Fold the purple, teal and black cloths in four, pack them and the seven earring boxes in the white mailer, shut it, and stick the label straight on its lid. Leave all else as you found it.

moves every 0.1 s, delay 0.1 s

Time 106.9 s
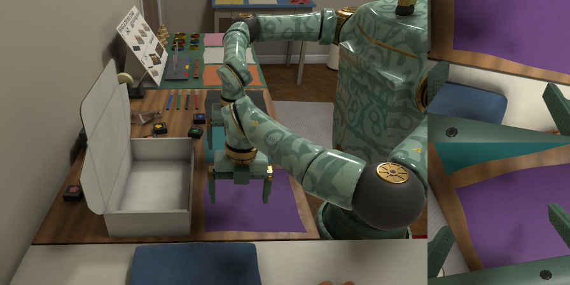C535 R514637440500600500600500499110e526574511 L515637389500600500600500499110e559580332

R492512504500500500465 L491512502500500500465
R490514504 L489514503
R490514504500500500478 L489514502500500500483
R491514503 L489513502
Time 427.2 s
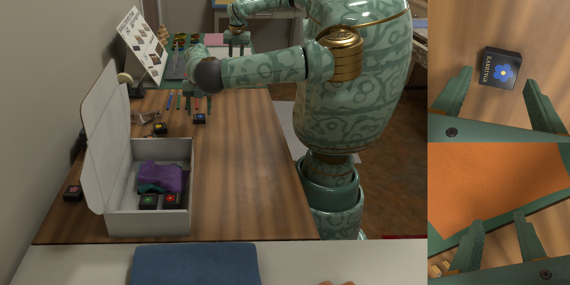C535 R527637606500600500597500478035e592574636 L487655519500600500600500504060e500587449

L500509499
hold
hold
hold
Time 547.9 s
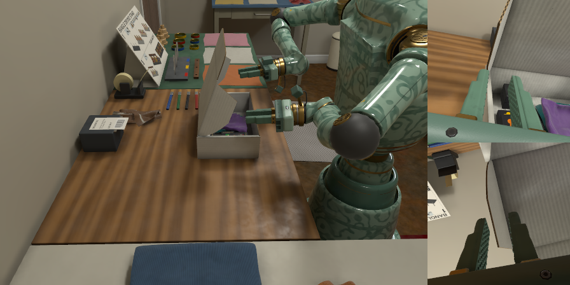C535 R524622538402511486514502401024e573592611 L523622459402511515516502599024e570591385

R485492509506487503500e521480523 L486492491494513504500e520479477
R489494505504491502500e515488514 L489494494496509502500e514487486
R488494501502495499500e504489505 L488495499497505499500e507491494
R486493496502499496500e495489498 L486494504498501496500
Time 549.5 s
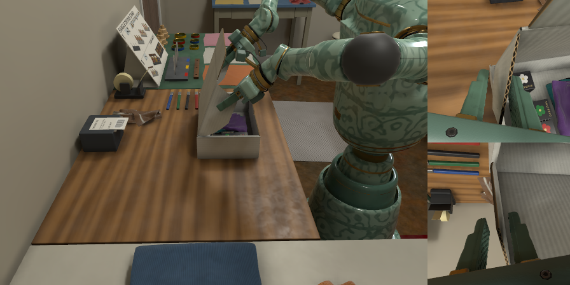C535 R506613537428568484531511406024e570550609 L505613460429568516532511594024e568552387

R501500501504502490500 L501499500497498490500
R501500500503501493500e498487491 L501499500497499493500
R501499500501501496500
L501500499500500499500
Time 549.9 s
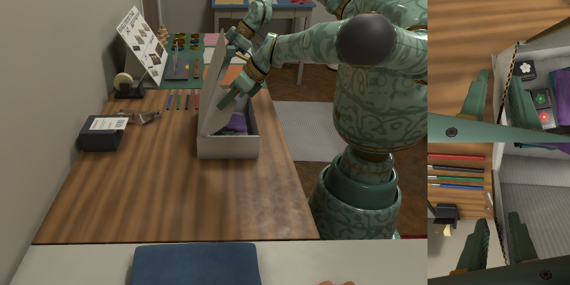C535 R506613537438578489531511406024e569543604 L506613461438578512532511594024e567546392

hold
hold
R501500500500500500497 L500499500500500500497
hold
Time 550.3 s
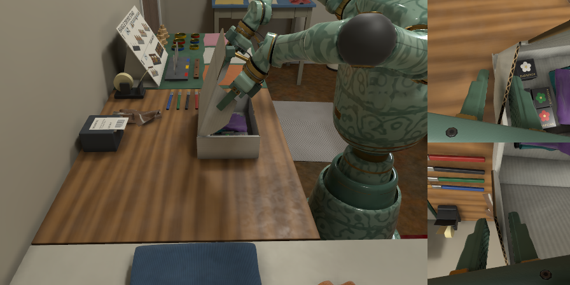C535 R506613537439578489530511405023e569542604 L506613460439578512532511594024e567546391

R501499500500500500497 L501499500500500500497
hold
R500499500500499500497 L500500500500500500497
R500500500
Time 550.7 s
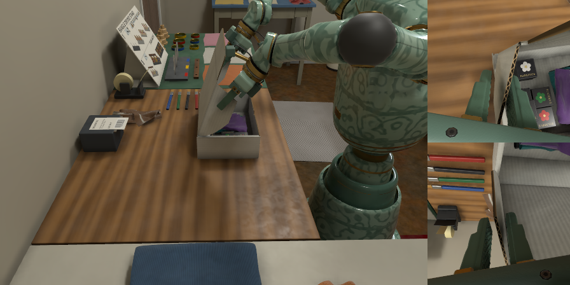C535 R507613537439578489531511405015e569542604 L506613460439578512532511594015e567545391

R500500500500500500497 L501499500500500500497
L501499500
R501499500500500500497 L500499500500500500497
hold
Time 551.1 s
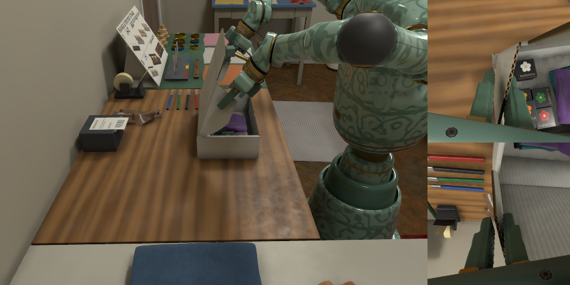C535 R506613537439578489531511406009e569542604 L506613460439578512532511594009e567545391

R501500500500500500497 L501500500500500500497
hold
R500499500500501500497 L501500500500499500497
R500499501
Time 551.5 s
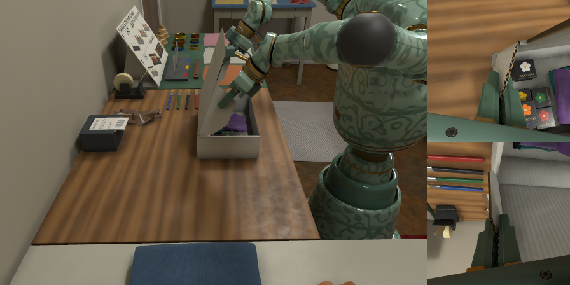C535 R507613537439578488532510406003e569542604 L506613461439578512533511594003e567546391

hold
R500499500500503500506 L500499500500498500506
R500499499499506499500 L500499500501495499500
R500499498498509499500 L500499501503491499500
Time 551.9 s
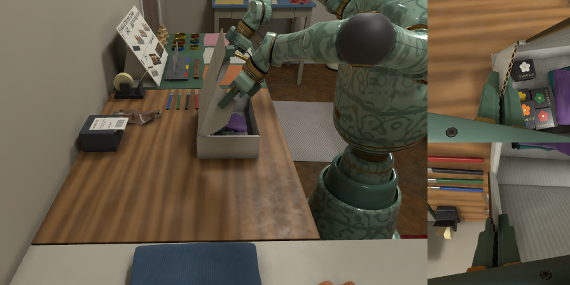C535 R507613536439579489529509405003e569542604 L506613461439579512531510595002e566545392

R500499498497512499500 L500499503504487499500
R500499497496514500500 L500499504504485500500
R501499497496515500500 L500499504504485500500e493493515
R501499496496515501500 L501500503504486501500e494492515
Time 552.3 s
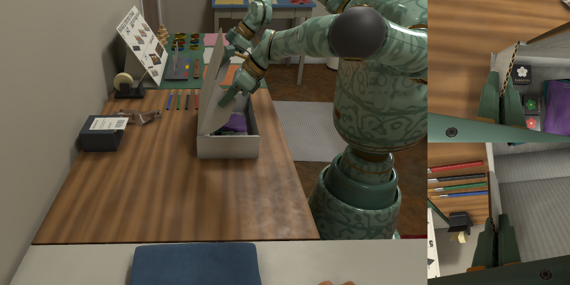C535 R506613535439579495512503401003e567541600 L506613462439579505513504599003e564544396

R502500496496514502500 L502500503504486501500
R503501497496512502506 L503501503504488502506
R503501499497509503500 L504502502503491503500
R505503500499506505500 L505503500501494505500
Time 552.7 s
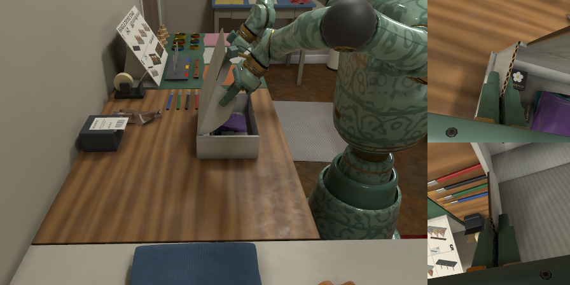C535 R507613533437577502493497400003e564539594 L506613464436577498494497600003e562541402

R507504500500503506500 L507504499500497506500
R508506501500502508500 L508506499500498507500
R508506501500501509500e495511499 L509507499500499509500
R509507501501501510500e493518502 L510508499500499510500e494515500
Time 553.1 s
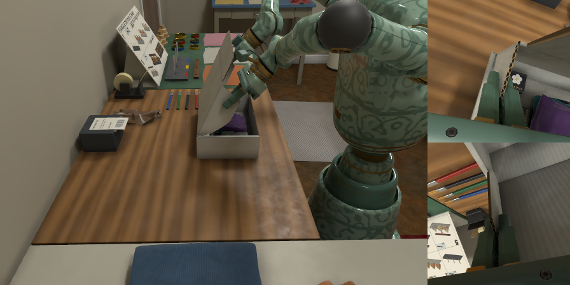C535 R510615533429570504490495401003e563540593 L509616464429570497491495599003e560543403

R510508501500501511500e492525503 L510509499500499511500e493524498
R510510501500500511500e492529504 L510510499499500511500e493528495
R509510501501500511500e493532504 L510510499499501511500e493533497
R509510501501500511500e494535503 L509511499500501511500e495535496
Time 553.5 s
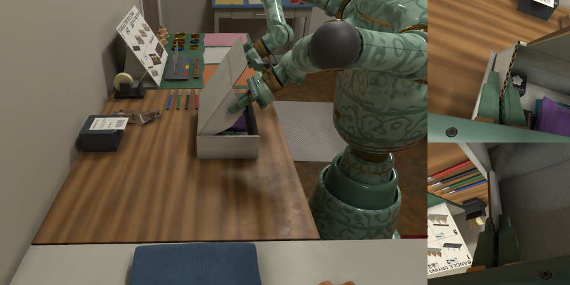C535 R514619533418558504491493401003e559551594 L513619464418557497492494600003e557552403

R508510501501500511500e495536503 L509511499500500511500e496538496
R508511501501500511500e497538503 L509512499499500511500e498540497
R507512501501500512500e500541503 L508512500499501511500e500541496
R507512501501500511500e502541502 L508512500500501511500e504542496
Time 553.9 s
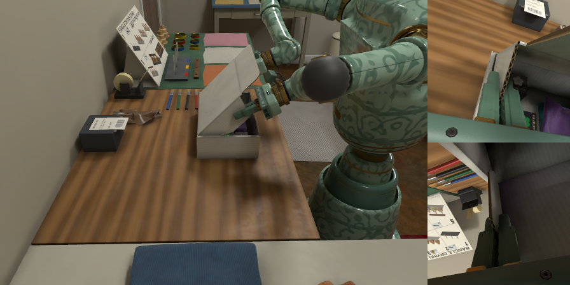C535 R517624533410542503493493400003e557566596 L516624464409542497495494600003e556568401

R506511501501501511500e504540502 L507513500501500511500e505541497
R505510501501501510500e505535501 L506512500501500510500e506535499
R505510501500501509500e505530500 L506511500500500509500e506529500
R504509501500501508500e505524499 L505509500500500507500e506523500
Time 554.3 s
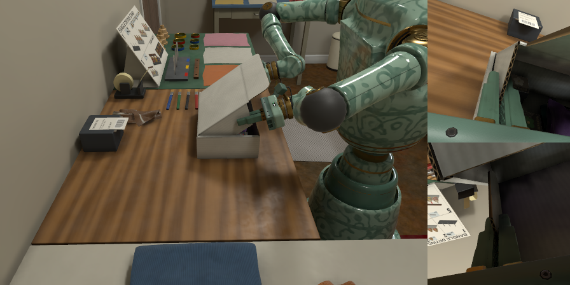C535 R520629533404527503495493400003e559583596 L518629464404526498496493600003e557584400

R503508500500501507500e505521499 L504508500500500506500e506520500
R502505500501501505500e505516500 L504506500501500504500e506516499
R501503500e505512501 L503504500501500503500e505512498
R500501501500501501500 L502503500e503506498
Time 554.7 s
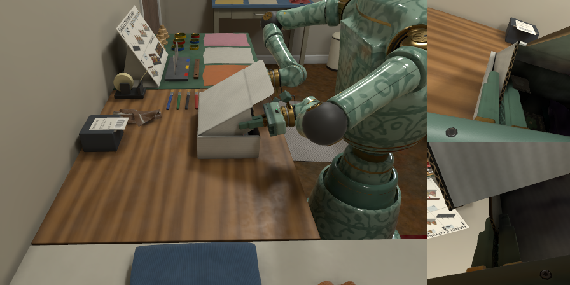C535 R521632533402518503496492400003e561592596 L519632464402518497496493600003e560593400

hold
hold
R500501500500501501500 L502503500500501501500
R501504500500501503500e504512500 L503505500500501503500e505511499
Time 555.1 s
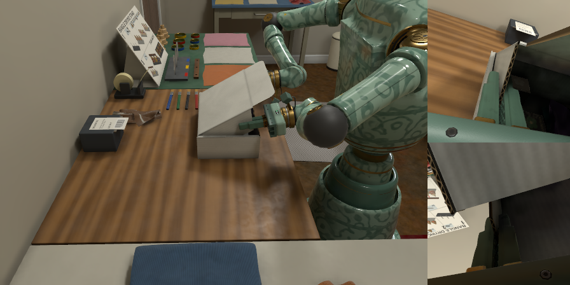C535 R521632533401517503496492400003e562593597 L520632464401517497496493600003e561595400

R501506501500501505500e506516500 L503507500500500505500e507515499
R501506501501501505500e506515500 L503507500501500505500e506514500
R501504500501501504500e505513500 L503506500501501504500e506511499
R501504500500501503500e505511500 L502505500500501503500e505510499
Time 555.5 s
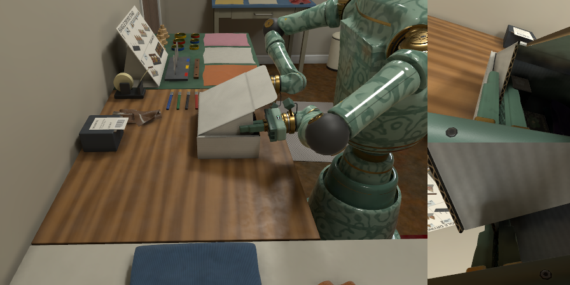C535 R521635533400509503497492400003e564599596 L520635464400509497497492600003e563600400

L502503500
hold
hold
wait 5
R500498500500501498500 L501500500501500498500
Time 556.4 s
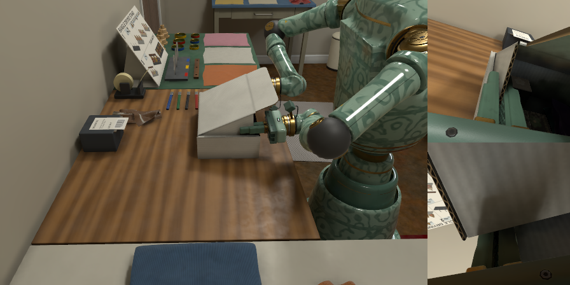C535 R521635533400507503497492400003e565601596 L520635464400507497497493600003e564602400

R499496501500501496500e503500504 L501498500501500496500e503499496
R499494501500501494500e503498506 L500495500500500494500e503497493
R498492501500501493500e502496506 L500493500500501492500e502495492
R497490501500501492500e502495507 L499492500501500491500e502493492
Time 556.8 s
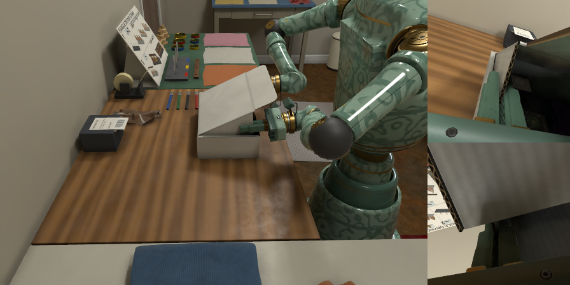C535 R521634533401512503496492400003e566600598 L520634464401511497496493600003e564601399

R496489501500501492500e501494506 L498491500501500491500e501492493
R496489501500502492500e499492504 L497490500500500491500
R496489501500502492500 L497490500500500492500
R496490500500501492500 L497491499501500492500
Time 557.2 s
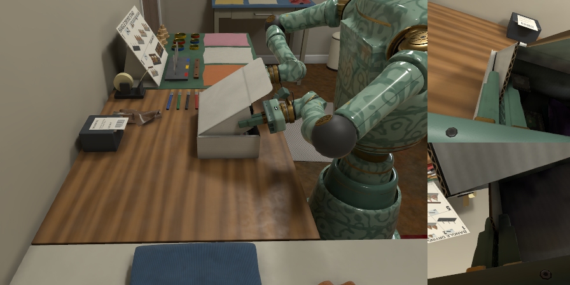C535 R520630533403526503495493400003e566596601 L519630464403525497495493600003e564598396

R496491501500501493500 L497491500501500493500
R496492501500501494500 L497492500500500494500
R497493501500501495500 L497493500500500495500
R498495500500501497500 L498494500501500496500
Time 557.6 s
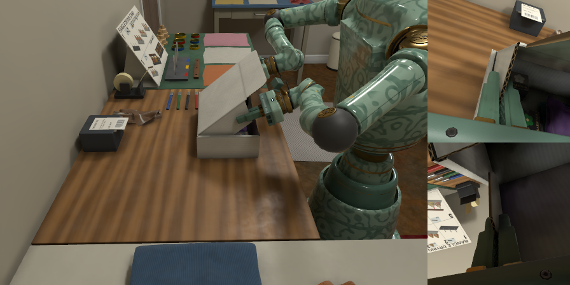C535 R518626533407537503494493400003e565591603 L517626464407537497495494600003e563593395

R499496500500501498500 L499496499501500498500
hold
hold
hold
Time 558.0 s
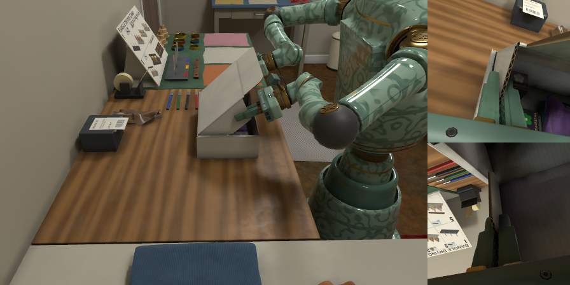C535 R518625533409541503494493400003e565589603 L517625464409541498495494600003e563591394

R500500502503499501500 L501499499498501500500
R500500503504497501511 L501499498497503500511
R500499502 L501499499498503500500
R500499500501500500500
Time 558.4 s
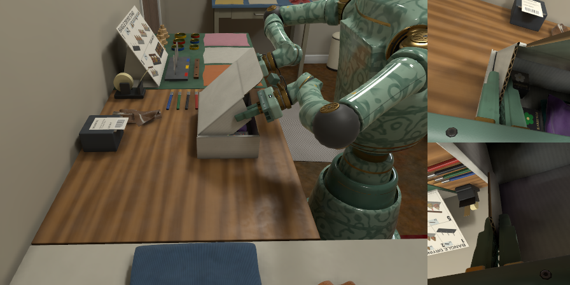C535 R518625534409541501497496400014e565588604 L517625463409541499497497600005e563590393

hold
hold
hold
B499500500
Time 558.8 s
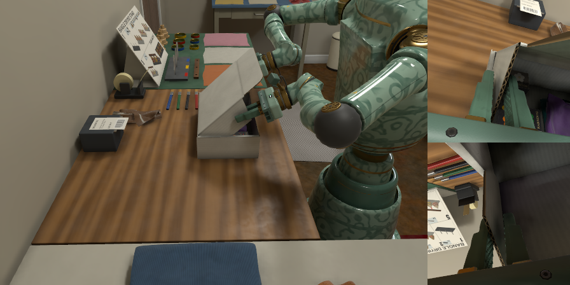C535 R517625534409541501497497400014e565588604 L517625463409541500499497600014e564589393

R501500500 B490500500
B476500500
B465500501
L504497500 B463500501
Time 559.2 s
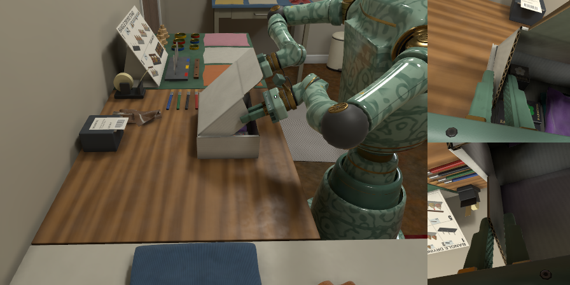C535 R521625534409541501497497400014e570588604 L521625463409541500498497600014e568589393

B472500500
hold
hold
hold
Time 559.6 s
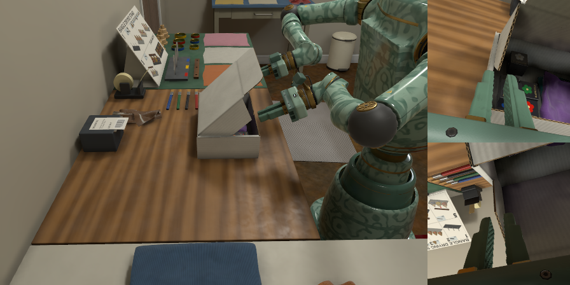C535 R534624533409541501497497400014e581588604 L534625463409541500498497600014e580589392

hold
hold
hold
hold
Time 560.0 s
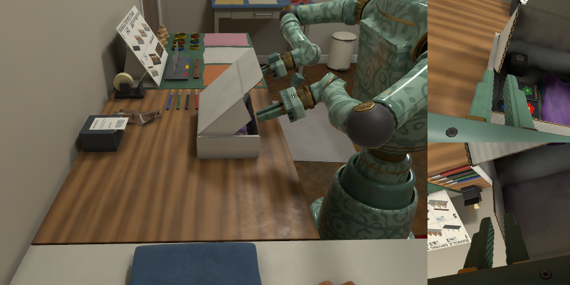C535 R534624533409541501497497400014e581588604 L533625463409541500498497600014e580589392

hold
hold
R503501499500498502500 L501498496502502499500
R505502497500495503503 L501497492504505497503
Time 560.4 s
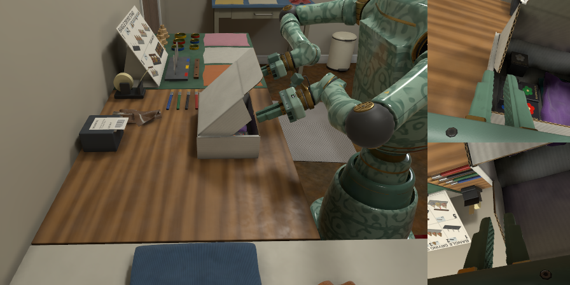C535 R534625533408540501498497400014e581588604 L533625463409541500499497600014e580589392

R508503495500492505500 L501495488505508496500
R510504494500490507497 L502494486505512497500
R512505491500490507500 L502492485504515499500
R513506487499489507497 L501490486503515501500
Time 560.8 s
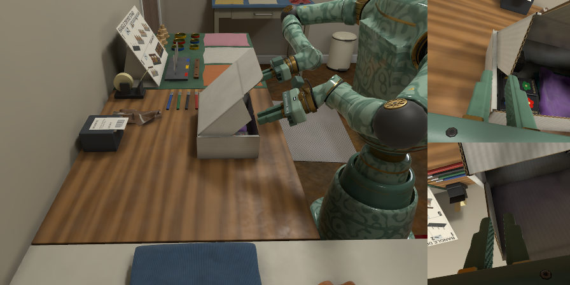C535 R537627531406532489510497401014e583589606 L533623458412545516513490599017e588582381

R513506482499489507500e498504496 L501490489501516503500
R513507479500490507497e494507490 L501490492500516505503
R513507476500492506500e493511486 L501490494499515507500
R513507475500493505500e493513483 L500490496498514507500
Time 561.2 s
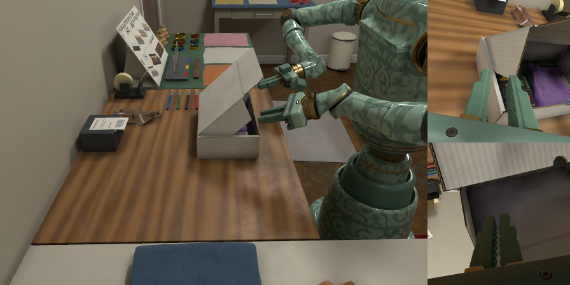C535 R543630523406523475526499403005e582591604 L533618453416539537536491593020e603576369

R511505479500494504500e494511485 L500489497497514508500
R508504484500495503500 L500490499497514508500
R504501491 L500490499497513509500
R502500497500499500504 L500489500496513509500
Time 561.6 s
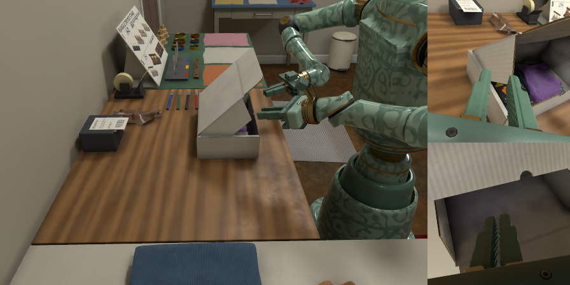C535 R547632514407517467533500406005e580596598 L533614452421531552555501583020e612574365

R501500500500500500504 L500490501496513509500
R500499501500500500497 L500491501496513510503
L500491501496512510500
R500500500500500500506 L500491502496512509500
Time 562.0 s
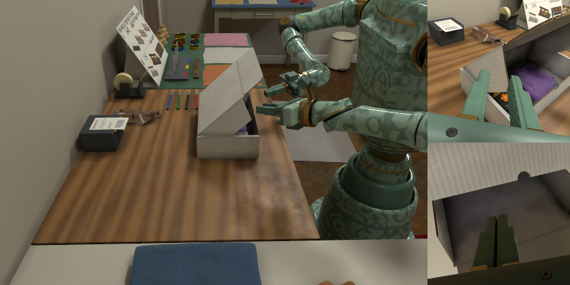C535 R547632514407517467534500406001e580597598 L533610452428524565569516570023e616574363

R501500500 L500493503497511508500
L500494503497510507500
L500494502496509507500
L500493503496510509500
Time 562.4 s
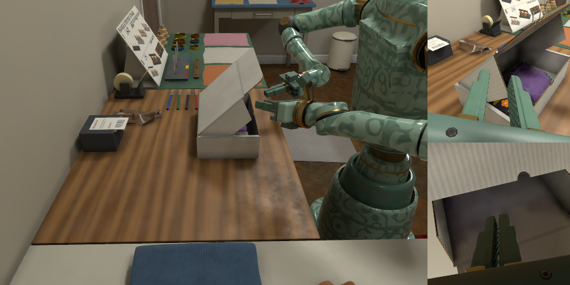C535 R547632514407517467534500406004e580597598 L533607453437520575577528557023e618580363

L500492503496512510500e504528504
L500492502496512510500
L500492502497512510500
L500491504497512510500
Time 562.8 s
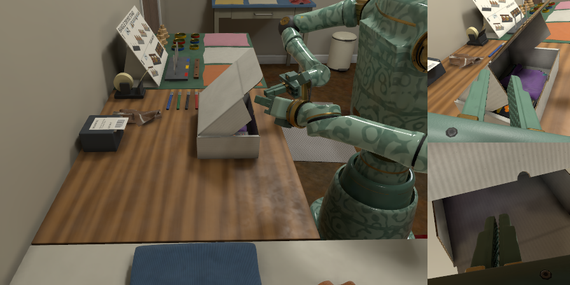C535 R547632514407517467534500406004e580597598 L533604454448517584581543541023e619589364

L500492504497513510503
L500493504497513510500
L500493504497512510500
L501493504497512510500
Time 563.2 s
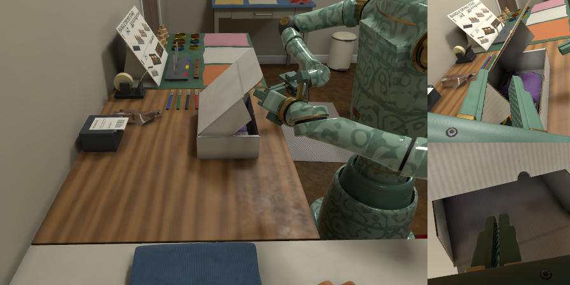C535 R547632514407517467534500406004e580597598 L533601455463514592579557523026e616595367

L501493504497513509500
L500494504498513509500
L500495504498511508500
L501496503498509506500
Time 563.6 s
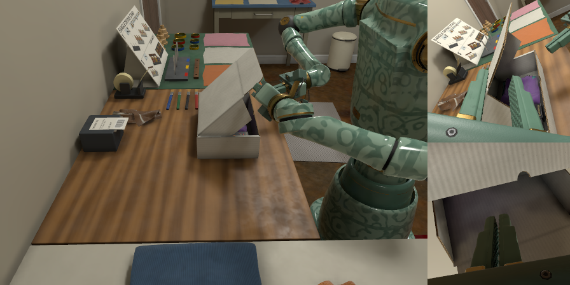C535 R547632514407517467534500406004e580597598 L533599457479514597573568506026e609597371

L501496502499506504500
hold
hold
L499500510
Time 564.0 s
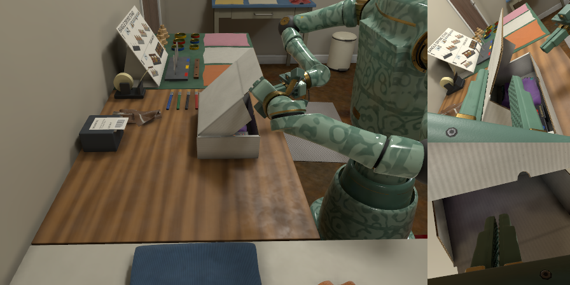C535 R547632514407517467534500406004e580597598 L533597457486515598569572499026e606598373

L496501520500500499496
L495502526
L495503528
L497503527
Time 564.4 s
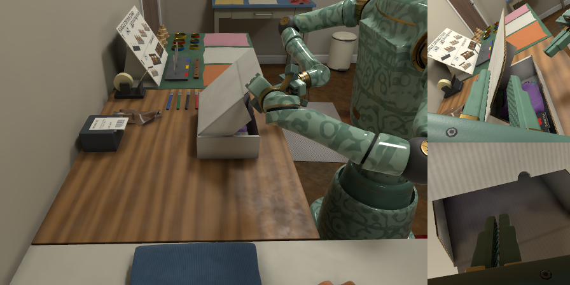C535 R547632514407517467534500406004e580597598 L531598466486515598570571499022e602599376

L497503524
L498502517
L499501509
L501500504
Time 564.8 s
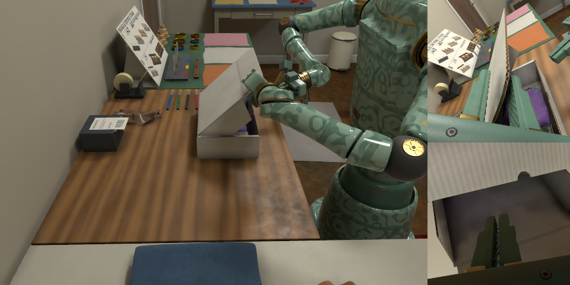C535 R547632514407517467534500406004e580597598 L530600475486515598570571500022e597602381

hold
hold
L500500499500500500495
hold
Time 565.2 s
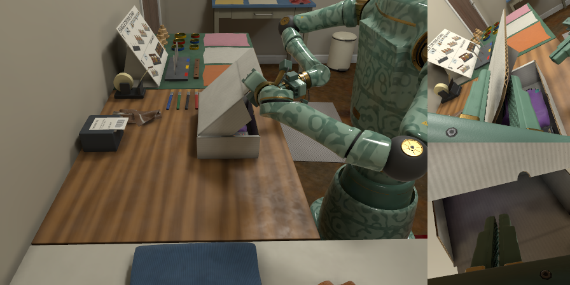C535 R547632514407517467534500406004e580597598 L530600476486515598570571500022e596602381

L500499500500500500495
hold
L501499500500500500497
hold
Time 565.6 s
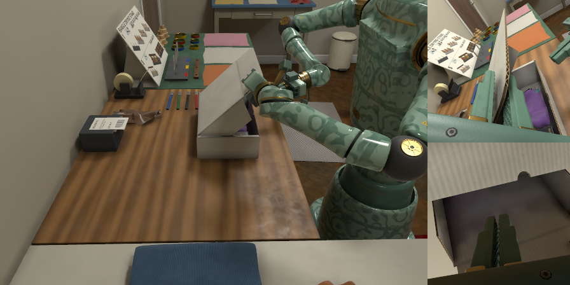C535 R547632514407517467534500406004e580597598 L530600476486515598570571500007e596602381

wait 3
L500500500
L500500500500500500503
L501500500500500500503
L501499500500500500497
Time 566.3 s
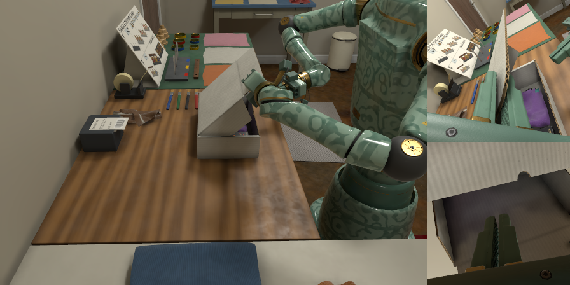C535 R547632514407517467534500406004e580597598 L530600476486515598570571500010e596602381

hold
hold
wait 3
L501500500500500502505
L501501500500500504505
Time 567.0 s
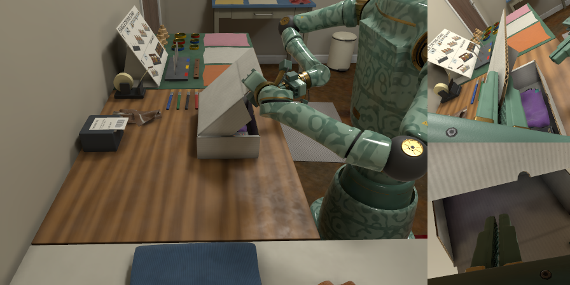C535 R547632514407517467534500406004e580597598 L530600476486515598570571500004e596602381

L502502500500500508500
L504503501500500511497
L504504501500500513500
L504504500500500515500
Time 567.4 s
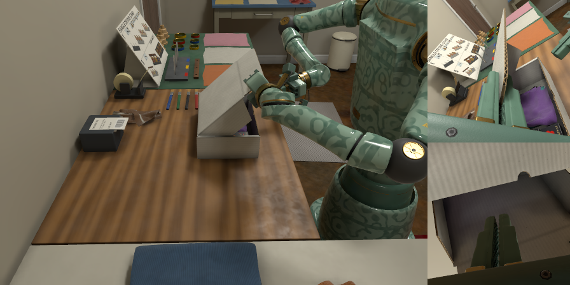C535 R547632514407517467534500406004e580597598 L530601476484513598562579500003e598604381

L504504500500500516500
L503505500500501516500
L503505500500501516500
L502505501500500517500
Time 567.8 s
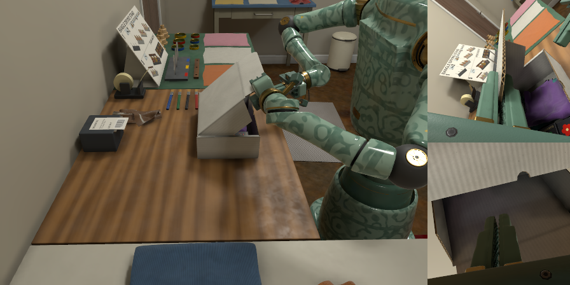C535 R547632514407517467534500406004e580597598 L532603476482509598543590500004e601608381

L502505501500500517500
L502504500501500517500
L502505500501500517500
L501505500501500517500
